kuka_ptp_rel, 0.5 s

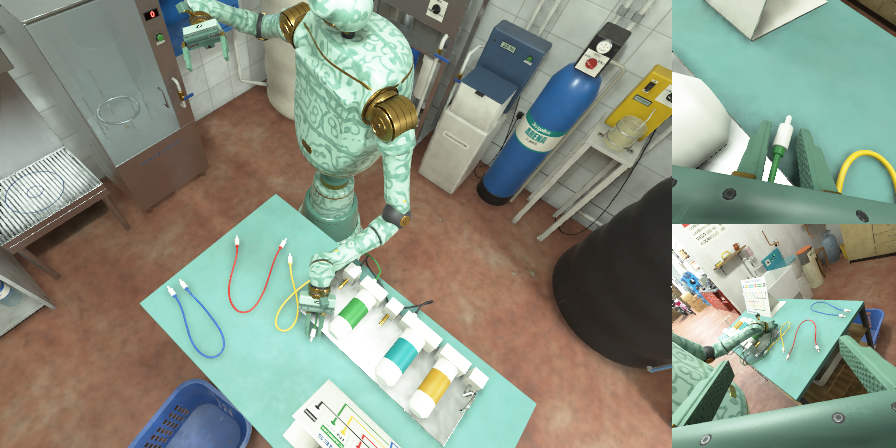R joints -9 57 36 125 -80 88 -51, 330 -287 436, 33 89 -31, 86 -41 -29, 110. L joints -1 26 -3 87 0 -66 -95, 428 501 15, 48 57 -67, 76 -65 0, 28. Torso joints 502. Base. Camera 636 741 1186, -36 -38 -85, -82 56 9

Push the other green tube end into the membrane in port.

R: PTP_REL {A1 -0.04, A2 -0.03, A3 0.10, A4 0.04, A5 0.01, A6 0.05, A7 0.01}
L: PTP_REL {A1 0.04, A2 -0.03, A3 0.00, A4 0.00, A5 0.15, A6 -0.12, A7 -0.05}
L: GRIP(0.0)
